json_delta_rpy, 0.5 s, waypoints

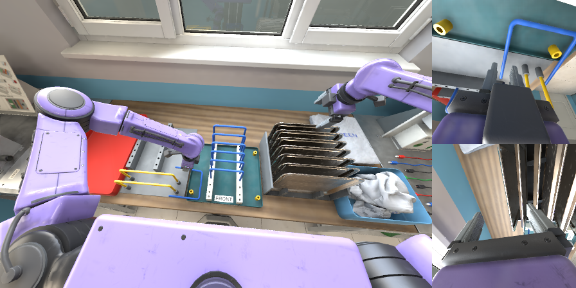R 553 -368 1115, 31 -1 -95, -95 1 -31, 94. L 389 176 876, 0 28 -96, -100 -2 0, 30. Base. Head 5 58. Camera 119 6 1531, 53 5 -85, 9 -100 0

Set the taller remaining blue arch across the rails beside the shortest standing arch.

{"right": {"position": {"x": -7.1, "y": 13.2, "z": 1.8}, "rotation": {"roll": 1.1, "pitch": 1.6, "yaw": -2.2}, "grip": 0.57}, "left": {"position": {"x": -0.2, "y": 5.1, "z": -18.6}, "rotation": {"roll": 0.1, "pitch": -0.1, "yaw": 0.0}}}
